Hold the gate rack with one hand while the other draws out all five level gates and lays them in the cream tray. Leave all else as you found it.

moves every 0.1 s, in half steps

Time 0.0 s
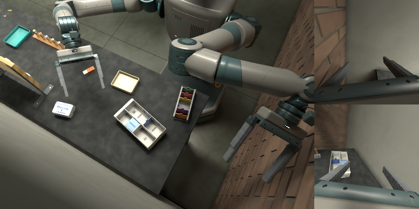C567 R415690342521543412408477467128e372703469 L549664263446549432416461538128e511643348

R503498501 L503498501
L503500501
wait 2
Re501496502 Le498498497
hold
Re501490504 Le497492495
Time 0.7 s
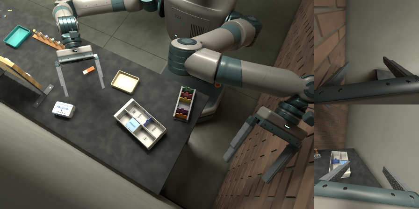C567 R415690342521543412408477467128e372702470 L549664263446549432416461538128e511643347

R504500502e502490506 Le494494494
Re502488506 Le494490494
Re502488506 Le494492494
Re502486506 Le496490493
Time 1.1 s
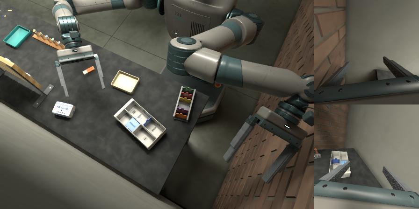C567 R415690343521543412408477467128e372700471 L549664263446549431416461538128e510641347

Re503484508 Le494490492
Re503482508 Le494486492
R503500501e502480511 Le494486492
Re502478511 Le493486490
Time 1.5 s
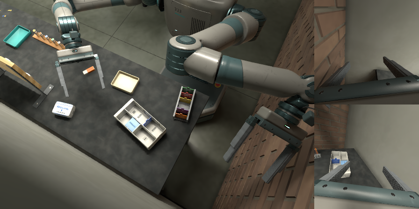C567 R415690342521543412408477467128e373697473 L549664263446549432416461538128e510638345

Re502476511 L504502502e493484490
Re502474511 Le493482490
Re504474509 Le493482490
Re504472509 Le493482490
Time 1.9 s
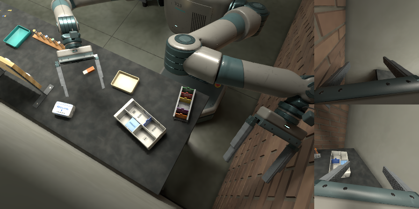C567 R415690342521543412408477467128e373692476 L549665263446549432416461538128e509634344

Re504472509 Le493482490
Re504472509 Le495482489
Re504472509 Le495482489
Re506470508 Le495482489
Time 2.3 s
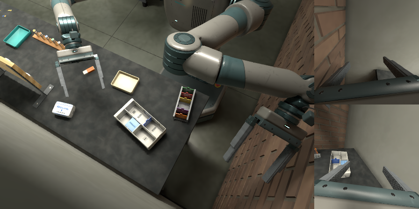C567 R415690342521543412408477467128e374687478 L549665263446549431416461538128e508631342

Re506470508 Le495482489
Re506468508 Le495482489
Re506468508 Le495482489
Re504468507 Le495482489
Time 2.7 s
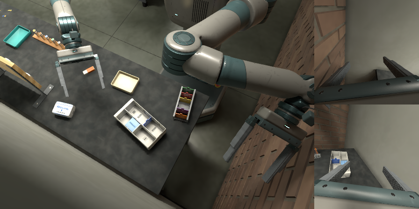C567 R415690342521543412408477467128e375681480 L549665263446549432416461539128e507627340

Re506470506 Le496482491
Re506470506 Le496482491
Re505468504 Le496482491
Re507470503 L503498501e497482492
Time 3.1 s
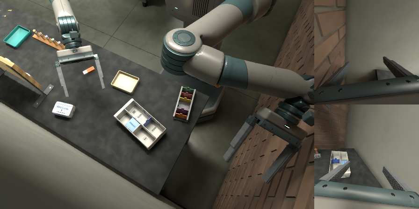C567 R415690342521543412408477467128e376675482 L549665263446549432416461538128e507623338

Re507470503 Le497484492
Re507470503 Le497484492
Re507470503 Le497484492
Re507470500 Le499484491
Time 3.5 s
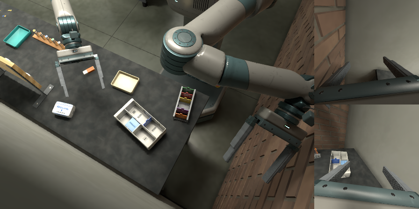C567 R415690342521543412408477467128e377669483 L549665263446549432416461538128e507620336

Re507470500 Le500484493
Re507472500 Le500484493
Re507472500 Le498484494
Re509472499 Le499484496
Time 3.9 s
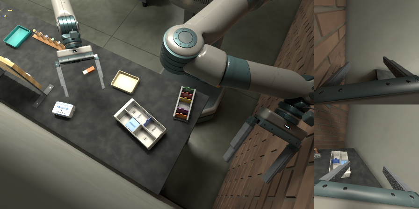C567 R415690342521543412408477467128e378664484 L549665263446549432416461538128e507617335

Re509470499 Le501482494
Re509470499 Le501482494
Re509470499 Le501482494
R503496501e508470497 Le502484496
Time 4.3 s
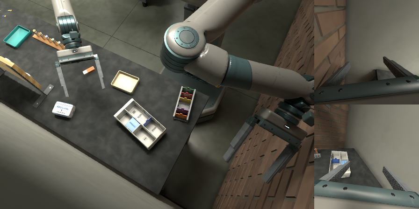C567 R415690342521543412408477467128e380659484 L549665263446549432416461538128e507614334

Re508474497 Le501486497
Re508476497 Le501488497
R504498502e508480497 Le502488499
Re507480496 Le502488499
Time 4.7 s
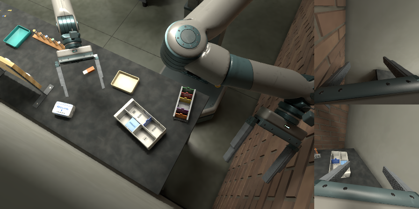C567 R415690342521543412408477467128e381654484 L549665263446549432416461538128e507611333

Re505482497 Le502490499
R503496501e504484495 L503496501e500490500
Re504486495 Le500490500
Re504488495 Le500492500
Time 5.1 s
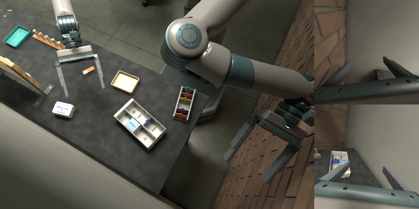C567 R415690342521543412408477467128e382651484 L548665263446549432416461538128e508609333

Re504488495 L504498502e500492500
hold
Re504492495 Le500496500
hold
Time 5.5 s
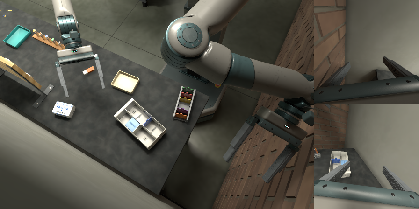C567 R415690342521543412408477467128e383649484 L549665263446549432416461538128e508608333

R503494501
hold
hold
hold
Le497522507
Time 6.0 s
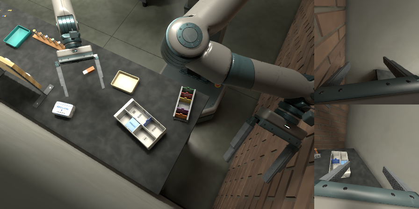C567 R415690342521543412408477467128e383649484 L549664263446549431416461538128e508608333

Le489552517
Le491588525
L503498501e493600529
Le498604530
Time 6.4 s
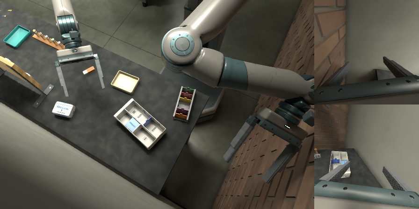C567 R415690342521543412408477467128e383649484 L549664263446549432416461538128e507620336

L503498501e501600531
Le510602529
Le515600531
Le523600531
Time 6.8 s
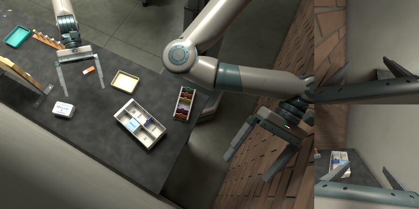C567 R415690342521543412408477467128e383649484 L549664263446549432416461538128e508638341

Le527596530
Le533596528
Le539594529
Le545592528
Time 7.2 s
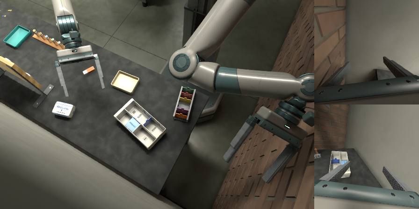C567 R415690342521543412408477467128e383649484 L549664263446549432416461538128e513654346

Le550588529
Le557586527
Le561582527
Le567580525
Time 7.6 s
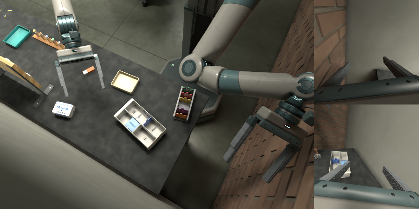C567 R415690342521543412408477467128e383649484 L549664263446549432416461538128e523669351

Le572576525
Le576570524
Le557550517
hold
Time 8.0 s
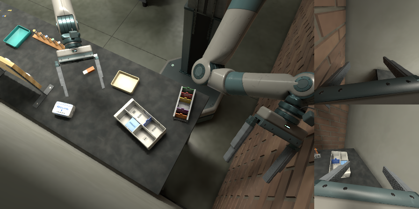C567 R415690342521543412408477467128e383649484 L549664263446549432416461538128e535681355

hold
hold
hold
hold
